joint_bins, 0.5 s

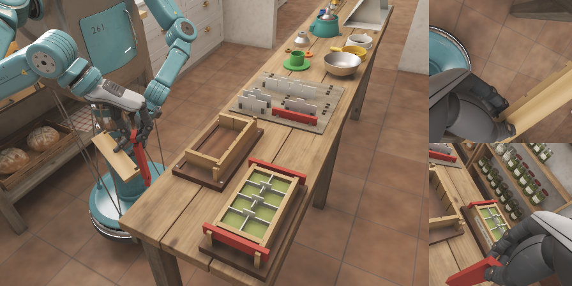R joints 55 58 -32 97 72 -76 -3, 536 -341 1049, 0 0 -100, 89 47 0, 7, tips 15 34 125, 25 55 126, 6 57 125. L joints 50 -2 -91 70 80 -45 132, 291 -220 807, -35 -92 -18, -2 -19 98, 7, tips 15 -36 125, 24 -57 126, 7 -59 125. Torso joints 343. Base. Camera 1001 -722 1479, -43 64 -63, 85 52 -6

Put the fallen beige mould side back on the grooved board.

128 128 128 128 128 128 128 0 128 128 128 128 128 128 128 128 128 161 114 123 128 106 93 118 0 128 128 128 128 128 128 128 128 128 129 128 128 128
